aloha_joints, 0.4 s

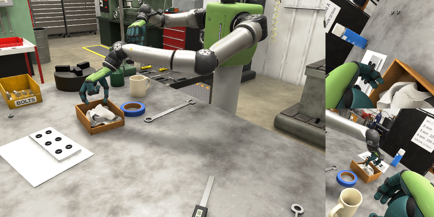R joints 71 63 -60 124 85 -49 20, 477 -119 1136, 8 37 -93, 70 64 32, 25, tips 15 27 124, 21 66 125, 4 67 126, -13 67 121, -28 70 110. L joints 73 27 -71 69 34 -72 42, 745 211 990, 7 25 -97, -100 -4 -8, 55, tips 15 -12 124, 24 -82 125, 6 -82 125, -10 -41 66, -21 -39 59. Camera 799 1168 1398, -30 -85 -43, -94 33 1
[1.275, 0.469, -1.243, 1.208, 0.591, -1.256, 0.728, 0.57, 0.015, -0.012, 0.124, 0.024, -0.082, 0.125, 0.006, -0.082, 0.125, -0.010, -0.041, 0.066, -0.021, -0.039, 0.059, 1.238, 1.103, -1.048, 2.171, 1.482, -0.851, 0.349, 0.26, 0.015, 0.027, 0.124, 0.021, 0.066, 0.125, 0.004, 0.067, 0.126, -0.013, 0.067, 0.121, -0.028, 0.070, 0.110]

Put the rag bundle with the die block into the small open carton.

[1.318, 0.583, -1.220, 1.362, 0.587, -1.352, 0.806, 0.57, 0.015, -0.012, 0.124, 0.024, -0.082, 0.125, 0.006, -0.082, 0.125, -0.010, -0.041, 0.066, -0.021, -0.039, 0.059, 1.238, 1.103, -1.048, 2.171, 1.482, -0.852, 0.350, 0.26, 0.015, 0.027, 0.124, 0.021, 0.066, 0.125, 0.004, 0.067, 0.126, -0.013, 0.067, 0.121, -0.028, 0.070, 0.110]
